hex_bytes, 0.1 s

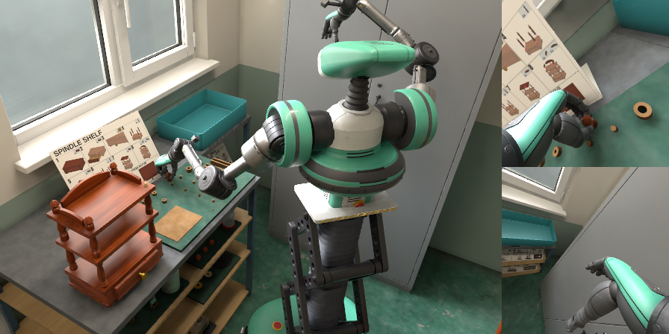R 335 541 1694, 0 100 0, -28 0 96, 96, tips 15 -12 123, 21 106 124, 4 106 125, -13 107 122, -28 104 102. L -316 1074 1473, 0 100 0, 87 0 -50, 13, tips 16 -33 124, 23 -62 125, 6 -59 125, -10 -40 59, -21 -39 53. Base. Camera 1112, 2 57 82, 100 -3 0

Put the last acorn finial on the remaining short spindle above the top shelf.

8008008008008008000008008008008008008008008008008008008008008008007FF807789800800800FF4800800800800800800800800800800800800800800800800800800
